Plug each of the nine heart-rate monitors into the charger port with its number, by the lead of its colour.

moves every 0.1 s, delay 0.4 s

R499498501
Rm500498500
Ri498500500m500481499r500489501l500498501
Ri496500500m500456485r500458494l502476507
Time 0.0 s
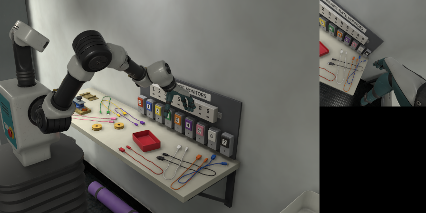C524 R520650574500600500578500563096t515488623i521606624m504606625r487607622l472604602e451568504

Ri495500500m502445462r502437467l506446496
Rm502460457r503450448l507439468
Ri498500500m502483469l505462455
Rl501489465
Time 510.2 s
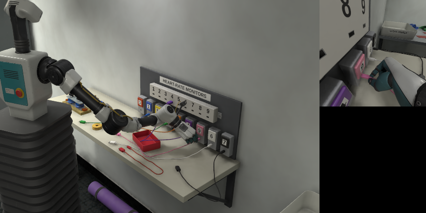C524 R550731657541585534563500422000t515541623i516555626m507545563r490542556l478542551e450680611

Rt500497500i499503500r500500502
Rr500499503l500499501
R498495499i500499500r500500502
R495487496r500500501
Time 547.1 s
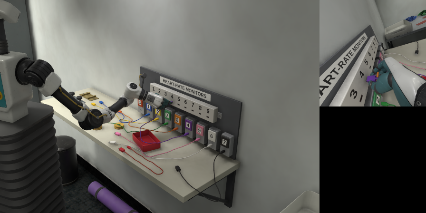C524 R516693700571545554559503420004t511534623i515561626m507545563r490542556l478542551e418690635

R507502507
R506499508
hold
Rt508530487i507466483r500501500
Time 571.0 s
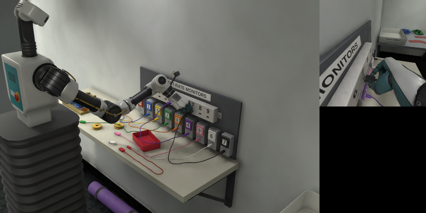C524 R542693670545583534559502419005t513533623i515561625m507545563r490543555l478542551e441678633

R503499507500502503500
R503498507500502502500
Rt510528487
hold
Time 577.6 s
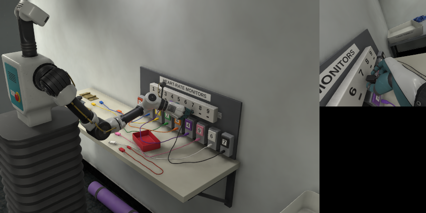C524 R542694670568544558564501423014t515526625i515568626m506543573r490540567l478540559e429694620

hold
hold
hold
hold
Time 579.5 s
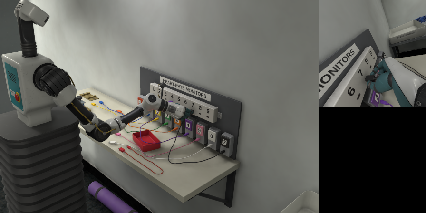C524 R542694670567544560567500425006t515533625i515564626m506543574r490540566l479539560e429695618

Rt504532485i506467484m500500497r500500497l501501497
Rm500500497r500500497
Rm500500497r500500497l500500498
Rm500500497r500500497l500500498
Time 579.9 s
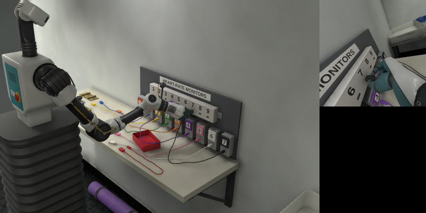C524 R542694670567544560567500425003t515535624i516563626m507544571r490540564l479539558e429695618

hold
R499498501501501500500m500500497r500501497l500501498
R500498503501503501500
R501498504501504501500
R502498506501504501500m500501498r500501498l500501498
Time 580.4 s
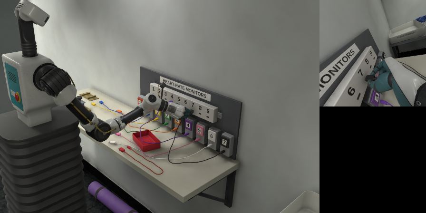C524 R542694670567544560567500425003t515535624i516563626m507544567r490540560l479540554e429695618

R503497506501504500500
R503496506501503500500
R504497506r500502499
R504499507500501500500
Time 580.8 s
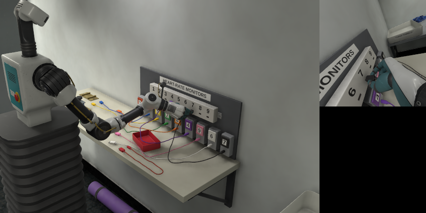C524 R542694670569544557564501423003t514535624i515563626m507544565r490541558l478540552e429694620

R503501507
R503503506
R504502506501500500500
R505500506
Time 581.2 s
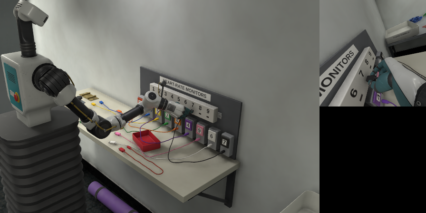C524 R542693670571544555561502421003t512536624i515563626m507545563r490542556l478541551e430692622

R505498506
R506496505500500500500
R506497505500501500500
R506500505
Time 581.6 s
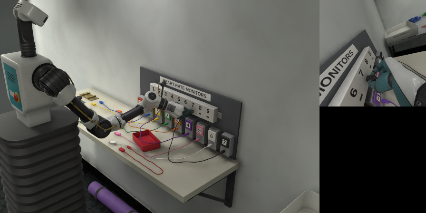C524 R542694671571544555560502420003t513536624i515563626m507545563r490543556l478541551e430692622

R505502505
R506503505
hold
R505500506
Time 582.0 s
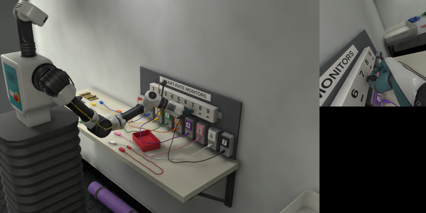C524 R543693671571545554559503419003t512536624i515563626m507545563r490543556l478541551e430692623

hold
hold
R504499506
R504498506
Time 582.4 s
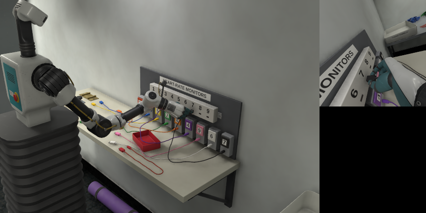C524 R543693671572544554559503419003t512536624i515563626m507545563r490543556l478541551e430692623

R504497506
R504498507
R504501507
R504503507
hold
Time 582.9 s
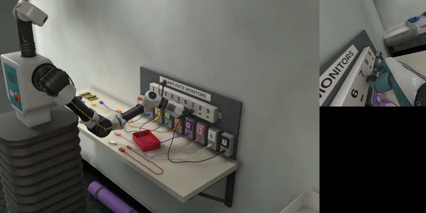C524 R543693671572545554559503419003t512536624i515563626m507545563r490543556l478541551e430692623

R505502506
R506500506
R506498506
R507497505
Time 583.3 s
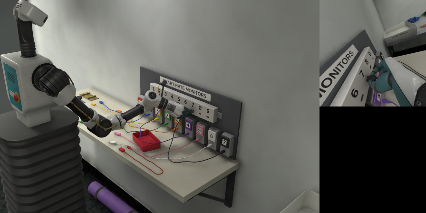C524 R543693671572544554559503419003t512536624i515563626m507545563r490543556l478541551e430691623

R507499505
R507501505
R506502505
R506503505
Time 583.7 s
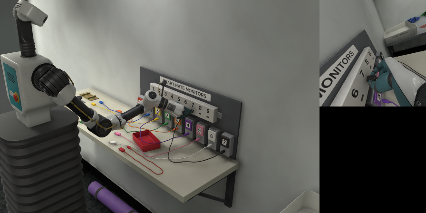C524 R543693671572545554559503419003t512536624i515563626m507545563r490543556l478541551e430691623

R506502506
R505501506
R505500506
hold
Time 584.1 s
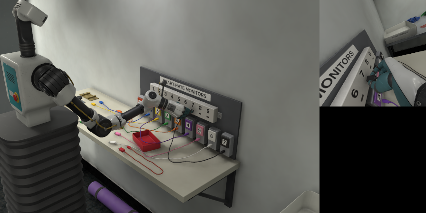C524 R543693671572544554559503419003t512535624i515563625m507545563r490543556l478541551e431691623

hold
R503501503500496499500
R501501500499493498500
R499501498498492498500
R498500497498494499500
R497500497499496499500
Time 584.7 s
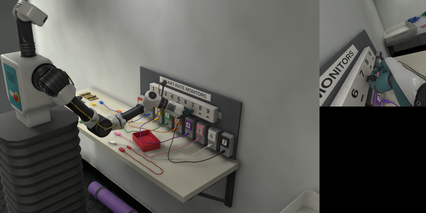C524 R543693671572545554559503419003t512535624i515563625m507545563r490543556l478541551e431691623

hold
R496499498
hold
hold
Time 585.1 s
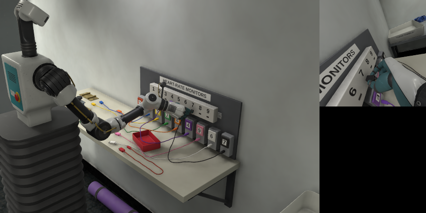C524 R542694670567544559566500425004t515535624i516562625m507545563r490543556l478541551e429694619

hold
R498498499t502528488i505471487r499500501l500500501
R499498500500500501500t501514494i502484494m500498503r499500503l500500503
R498496499498500502500t500497499i500501499m500500506r500498507l501498507
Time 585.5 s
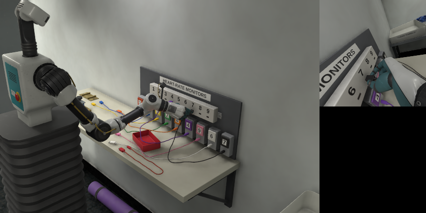C524 R542694670567544560567500426004t516535624i516562625m507545563r490543556l478541551e429695618

R498495499496500504500t499491500i499507500m500499507r500497508l501499504
R497493499495500505500t499490500i499508500
R497492499495500506500r500499503l500500502
R497493500495500506500t500497500i500502500m499500502r500500502
R498494500495500505500m499500502
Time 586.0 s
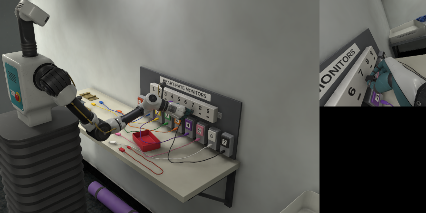C524 R542694670566545559567500426005t516532624i515562625m507543566r490542559l478541554e429694618

R499493500495500505500t500501500m500500502l500500501
R498494500495500505500i500499500m500500502
R498493500495500505500
R497493499495500506500m500501502
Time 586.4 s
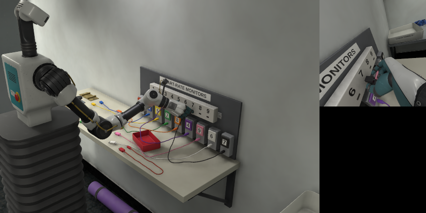C524 R542692669562554556567500426018t515523624i515570625m507543571r490540565l478540558e431692621

R497492498495500506500
R496490497494500506500
R494488493493500507500
R493484490492500508500
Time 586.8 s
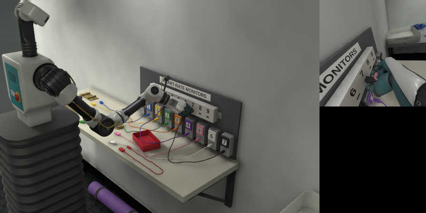C524 R541691669558562552567500426017t515524624i515570625m506543573r490540566l478540559e433690623

R492482488492500509500
R491482488492500509500
R492484489493500508500
R493486491493500507500
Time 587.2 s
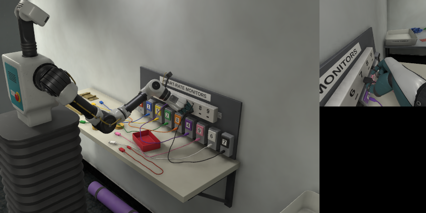C524 R540688668552571547567500426017t515524624i515569625m506544574r490540566l478540559e435687626

R495491494
hold
hold
hold
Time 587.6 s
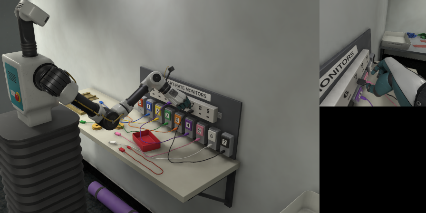C524 R537682663543581539567500426017t515524624i515569625m506544574r490540566l478540559e439684627

R488493493501499499500t500499500i500501500
R477490486502498498500
R464493479504492497500
R458501476504487497500
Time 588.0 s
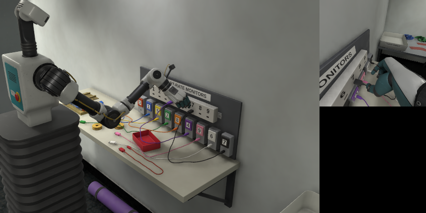C524 R536681661540584536567500426017t515524624i515569625m506544574r490540566l478540559e440682628

R458508475502483498500
R461512478499481498500
R465514481497480498500
R468515484495480498500
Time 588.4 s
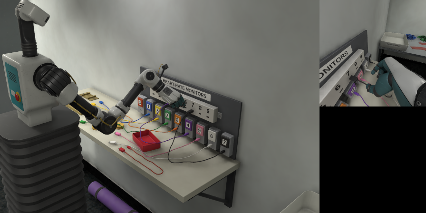C524 R526679656539582542572500431019t515523624i515570625m506544575r490540566l478540559e436688624

R469515485494481499500
R470516486493481499500
R471516487492481500500
R472516487491482500500
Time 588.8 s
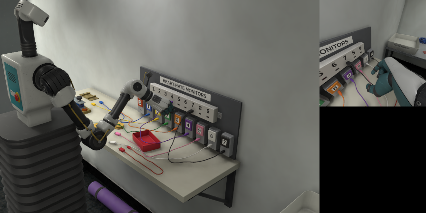C524 R511684647530582549587497451019t515523624i515570625m506544575r490540566l478540559e425700606

R474515488491483501500
R475515489491484501500
R479512491492487501500
R483508493494490501500
